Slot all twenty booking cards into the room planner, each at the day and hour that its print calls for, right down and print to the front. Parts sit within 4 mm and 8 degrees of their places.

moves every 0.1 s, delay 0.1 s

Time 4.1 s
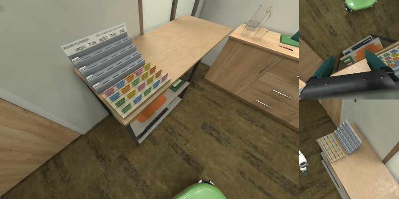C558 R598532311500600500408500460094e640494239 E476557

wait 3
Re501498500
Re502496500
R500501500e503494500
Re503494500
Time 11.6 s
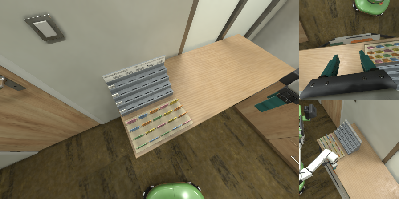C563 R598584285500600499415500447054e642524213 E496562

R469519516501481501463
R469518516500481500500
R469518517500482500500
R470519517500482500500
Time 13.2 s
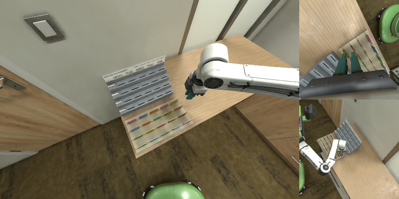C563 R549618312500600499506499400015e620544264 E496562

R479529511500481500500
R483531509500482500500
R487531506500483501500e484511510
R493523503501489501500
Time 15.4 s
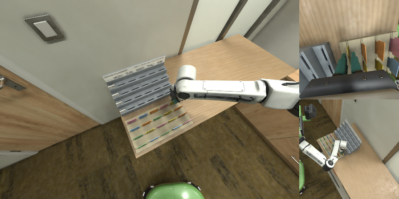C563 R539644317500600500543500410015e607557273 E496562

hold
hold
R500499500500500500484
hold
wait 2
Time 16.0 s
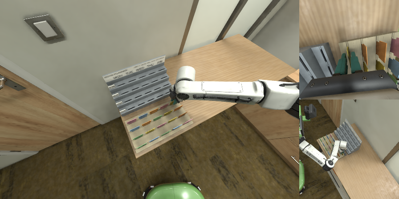C563 R539644317501600500543500410015e607558273 E496562

hold
hold
hold
hold
R500484500
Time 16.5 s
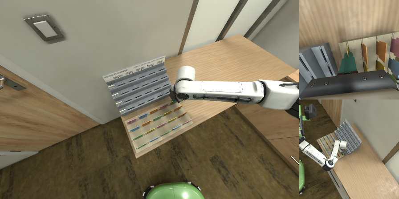C563 R539644317501600500543500410001e607558273 E496562

R499467500
R496456502
R491454506e499472510
R483455511e490473516
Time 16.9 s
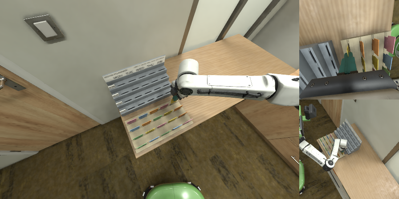C563 R538631318500600500543500410001e608549275 E496562

R476459515e483476519
R470465519
R466470522
R462476524
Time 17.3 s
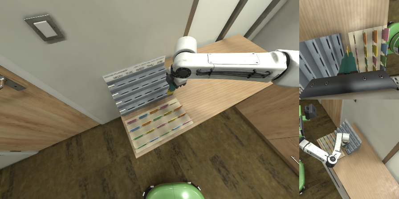C563 R527614325501600500543500410001e598540284 E496562

R460481525
R459485526e457491521
R459488527e455491519
R458491527
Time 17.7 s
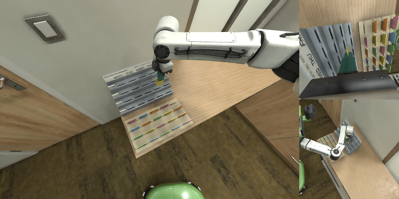C563 R510607336501600500543499410001e580536293 E496562

R458495526
R461498524
R467501521
R479504514
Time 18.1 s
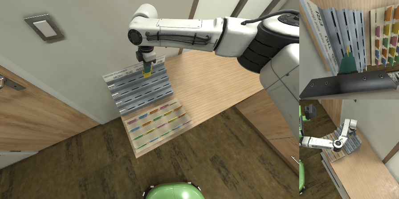C563 R493604347501600499543499410001e560537297 E496562

R491506507
R498505503
hold
hold
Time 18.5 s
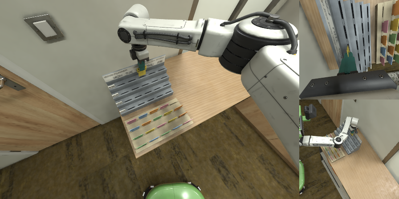C563 R489607350501600500543499410001e556538298 E496562

hold
hold
R500505499500499500500
R500512499e498503500
R500520500
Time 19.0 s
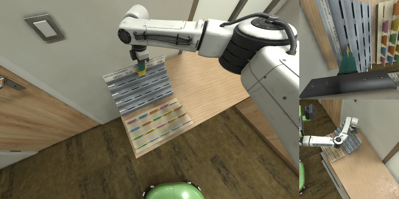C563 R489607350500600500543500410001e557539298 E496562

R500524500
R500522499
R500516499501500500500
R500509500
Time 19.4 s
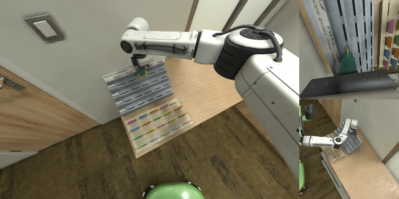C563 R489617350501600500543499410001e555543297 E496562

R500504500500500500515
hold
R500502500
hold
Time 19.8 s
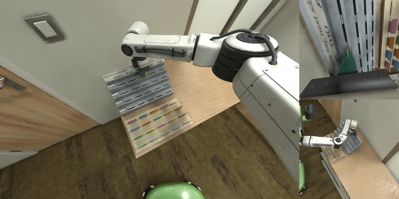C563 R489619350500600500543500410001e555544297 E496562

hold
hold
hold
hold
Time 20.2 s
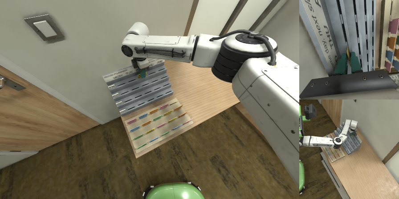C563 R489619350501600500543500410016e555545297 E496562

R500485500
R502472498e508483502
R511467488e523479501
R520473476
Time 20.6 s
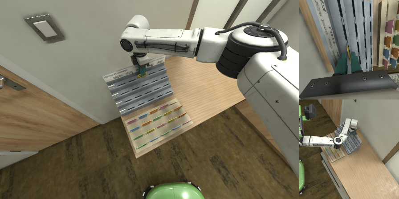C563 R490612349500600500543500410016e556541297 E496562

R529485466
R534499460
R536511458e549505486
R535518458e546509483
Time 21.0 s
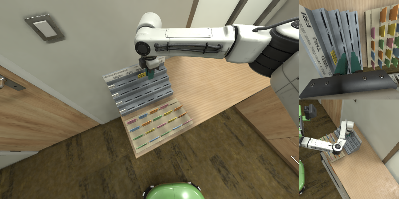C563 R504608332501600501543501410016e580538293 E496562

R534524460e540513482
R532529462e537517480
R528535465499500500500e531520480
R524540470e525522481
